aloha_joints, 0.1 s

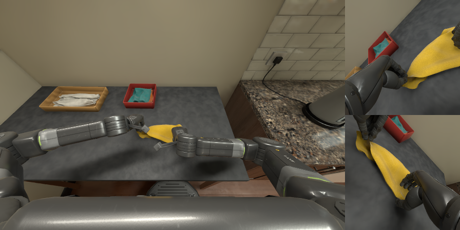R joints 42 26 -82 124 8 -94 78, 331 -18 15, 2 0 -100, 99 14 2, 40, tips 15 19 124, 21 74 125, 4 74 125, -13 74 122, -28 76 109. L joints 54 56 -82 127 26 -68 70, 389 173 41, 0 0 -100, -99 17 0, 0, tips 14 -39 124, 21 -50 126, 2 -49 126, -13 -47 122, -28 -49 109. Torso joints 370. Base. Head 0 53. Camera 66 1 594, 60 0 -80, 0 -100 0
[0.945, 0.977, -1.430, 2.215, 0.461, -1.192, 1.216, 0.00, 0.014, -0.039, 0.124, 0.021, -0.050, 0.126, 0.002, -0.049, 0.126, -0.013, -0.047, 0.122, -0.028, -0.049, 0.109, 0.738, 0.454, -1.437, 2.162, 0.147, -1.634, 1.357, 0.42, 0.015, 0.019, 0.124, 0.021, 0.074, 0.125, 0.004, 0.074, 0.125, -0.013, 0.074, 0.122, -0.028, 0.076, 0.109, 0.370, 0.000, 0.000, 0.000, 0.000, 0.918]

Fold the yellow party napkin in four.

[0.946, 0.976, -1.430, 2.215, 0.462, -1.193, 1.216, 0.00, 0.020, -0.074, 0.106, 0.019, -0.029, 0.114, 0.005, -0.038, 0.120, -0.013, -0.048, 0.122, -0.028, -0.049, 0.109, 0.733, 0.454, -1.441, 2.156, 0.141, -1.628, 1.358, 0.41, 0.015, 0.020, 0.124, 0.021, 0.074, 0.125, 0.004, 0.074, 0.125, -0.013, 0.074, 0.122, -0.028, 0.076, 0.109, 0.370, 0.000, 0.000, 0.000, 0.000, 0.917]
